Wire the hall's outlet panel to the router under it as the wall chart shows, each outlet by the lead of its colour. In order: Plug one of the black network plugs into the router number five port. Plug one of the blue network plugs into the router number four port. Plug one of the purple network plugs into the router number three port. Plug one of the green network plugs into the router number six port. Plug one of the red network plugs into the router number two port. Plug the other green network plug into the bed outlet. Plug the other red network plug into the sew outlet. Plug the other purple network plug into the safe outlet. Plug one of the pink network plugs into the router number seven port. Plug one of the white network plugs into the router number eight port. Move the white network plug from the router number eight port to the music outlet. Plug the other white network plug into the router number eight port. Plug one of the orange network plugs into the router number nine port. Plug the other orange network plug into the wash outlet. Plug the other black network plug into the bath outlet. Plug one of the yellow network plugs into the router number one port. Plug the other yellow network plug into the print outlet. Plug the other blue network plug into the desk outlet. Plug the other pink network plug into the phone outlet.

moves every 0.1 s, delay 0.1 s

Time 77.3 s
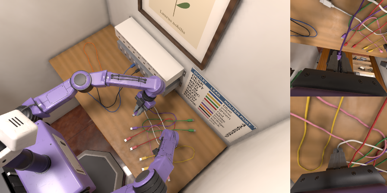C566 R533802310507599508425500566003e503688252 L490761343460585466565500424014e429713364

L510448493496478503500
L511448493496477503500
L510448494496478502500
L508449495496478502500
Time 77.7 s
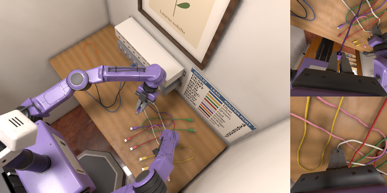C566 R533802310507599508425500566003e503688253 L494743341468582452583500445014e428704361

L502451500496478502500
L494454505496478502500e476480519
L485457512495478501500
L479458516495478501500
